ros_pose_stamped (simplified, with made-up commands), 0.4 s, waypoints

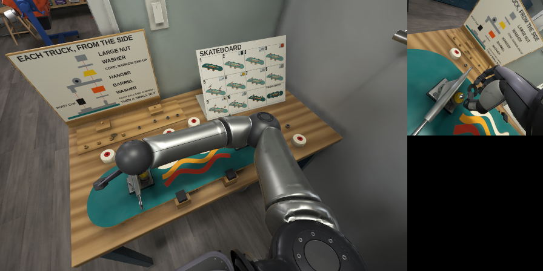R 448 34 146, 1 5 -100, 100 2 1, 12, tips 14 22 91, 14 54 92, 5 38 53, -8 36 47. Base. Head -25 52. Camera 119 -33 635, 56 -26 -79, -42 -91 0
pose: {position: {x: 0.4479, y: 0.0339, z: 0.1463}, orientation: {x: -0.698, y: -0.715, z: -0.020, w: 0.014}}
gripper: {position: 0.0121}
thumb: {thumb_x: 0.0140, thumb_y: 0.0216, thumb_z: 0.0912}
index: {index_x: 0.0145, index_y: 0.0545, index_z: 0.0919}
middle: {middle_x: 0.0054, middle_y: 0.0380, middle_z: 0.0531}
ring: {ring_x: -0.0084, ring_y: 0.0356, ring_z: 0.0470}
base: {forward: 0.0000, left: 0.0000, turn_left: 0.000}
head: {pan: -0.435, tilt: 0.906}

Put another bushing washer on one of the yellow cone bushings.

pose: {position: {x: 0.4400, y: 0.0310, z: 0.1283}, orientation: {x: -0.705, y: -0.709, z: -0.015, w: 0.016}}
gripper: {position: 0.0000}
thumb: {thumb_x: 0.0140, thumb_y: 0.0270, thumb_z: 0.0886}
index: {index_x: 0.0155, index_y: 0.0473, index_z: 0.0887}
middle: {middle_x: 0.0055, middle_y: 0.0381, middle_z: 0.0531}
ring: {ring_x: -0.0084, ring_y: 0.0356, ring_z: 0.0469}
base: {forward: -0.0002, left: -0.0003, turn_left: 0.000}
